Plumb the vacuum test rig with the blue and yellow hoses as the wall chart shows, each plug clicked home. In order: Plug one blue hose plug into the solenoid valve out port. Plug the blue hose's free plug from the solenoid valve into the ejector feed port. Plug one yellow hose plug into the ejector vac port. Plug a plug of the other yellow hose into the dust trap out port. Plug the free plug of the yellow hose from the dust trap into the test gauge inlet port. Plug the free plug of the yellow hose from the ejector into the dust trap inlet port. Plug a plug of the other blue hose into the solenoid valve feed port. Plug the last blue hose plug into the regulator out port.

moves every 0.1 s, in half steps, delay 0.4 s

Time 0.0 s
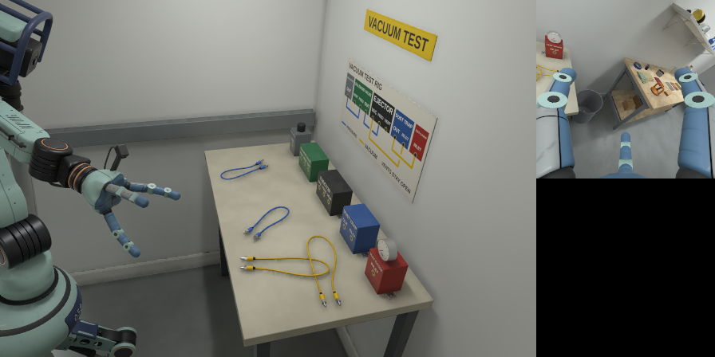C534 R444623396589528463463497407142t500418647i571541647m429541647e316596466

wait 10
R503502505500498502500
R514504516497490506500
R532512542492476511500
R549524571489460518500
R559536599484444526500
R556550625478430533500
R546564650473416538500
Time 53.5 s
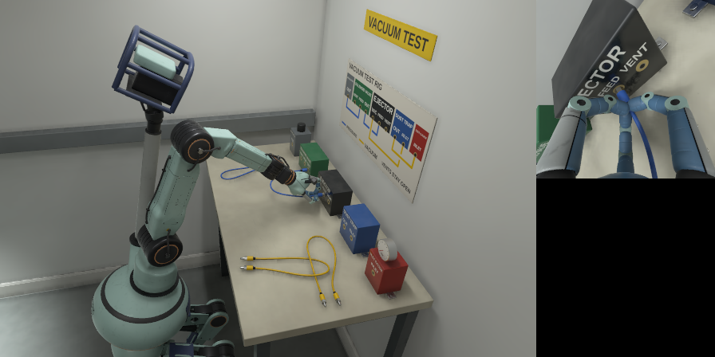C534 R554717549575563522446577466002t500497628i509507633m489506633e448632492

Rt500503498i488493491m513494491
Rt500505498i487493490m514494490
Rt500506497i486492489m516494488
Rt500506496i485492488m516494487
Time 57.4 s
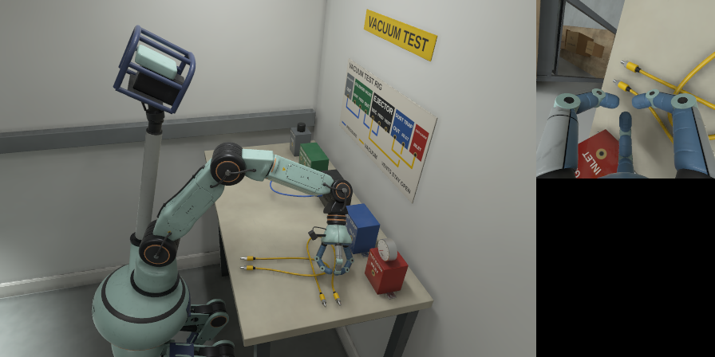C534 R556720443494575434506567574021t500482633i515509633m484509632e477647484

hold
hold
R501506488500496500500
R502514476500494500500
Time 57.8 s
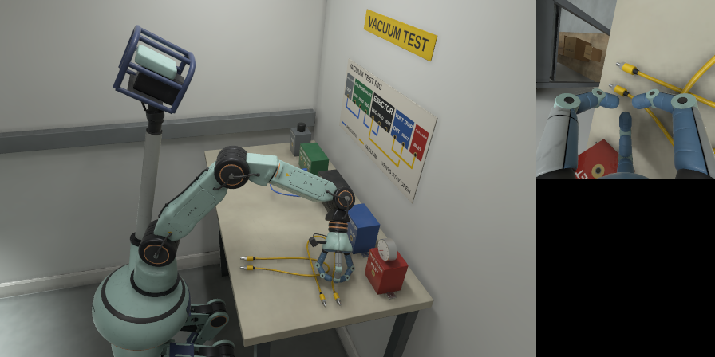C534 R556722442494574434507567574021t500482633i515509633m484509632e477648484

R503516470500494500500
R503518472500492500500
R500520482
R498520489
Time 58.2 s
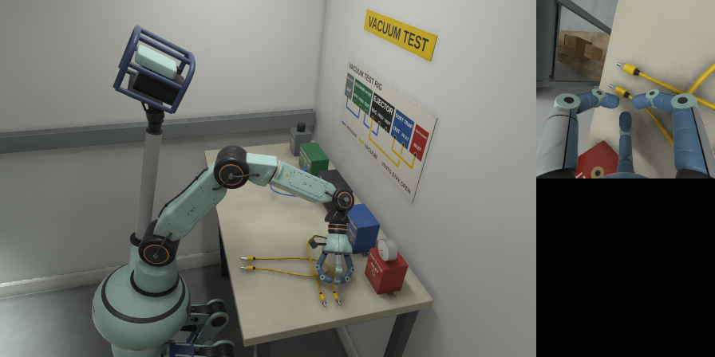C534 R556724439495574433505567574021t500482633i515509633m484509632e477648483

R501518496
R500514500
Rm500501501
R500512498t500505500i496500501m504500501
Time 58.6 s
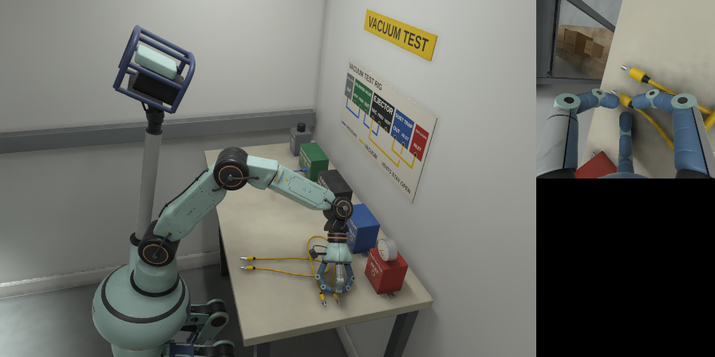C534 R556728435497574433503567574021t500482633i515509633m484509632e478648482

Ri496500501
Rt500505500m505501501
Rt500502500i495500501m505501501
Rt500499500i500502501m505500501
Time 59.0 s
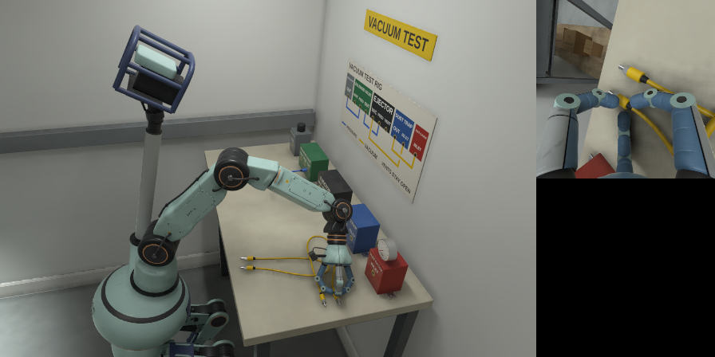C534 R556728435498575434503566575018t500482633i515506632m484506632e478648482

Rt500500499i499502500m502502500
Rt500504498i494499497m506499497
Rt500505498i493499497m506499496
R499504498t500505498i493499496m507499496
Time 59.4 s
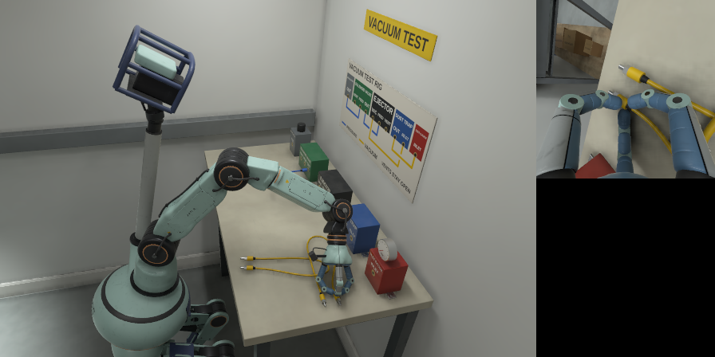C534 R556729435498575433503567575011t500485633i512504633m488504633e478648482

R499496498i492498495m507499495
R499484498t500505498i491498495m508498495
R500470500t500504498i491497495m508497495
R500466500t500504498i491497494m509497494
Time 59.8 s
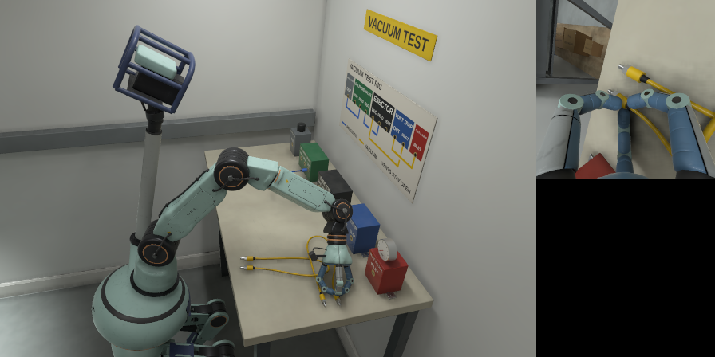C534 R556729435498575433503567575010t500487632i512504633m488504633e478648482

R502468500i490496493
R500474500t500504498i490496493m510496493
Ri489496493m511496493
Rt500504498i488495492m512495492
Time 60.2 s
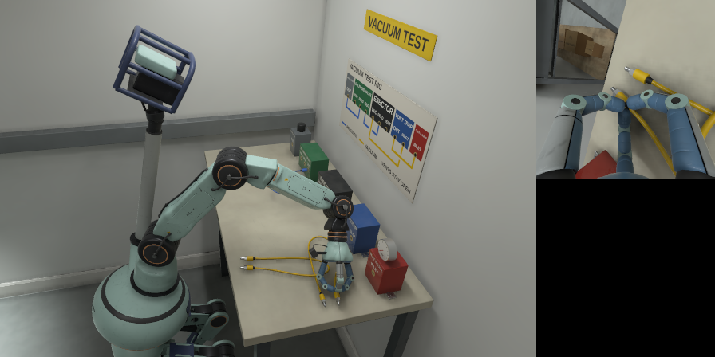C534 R556723435498574433503567574004t500491629i510504632m490504631e476647482

R502500500t500504498i487495491
Rt500505498i486494490m513494490
R500498500i486494489m514494490
R499486504500498500500t500505498
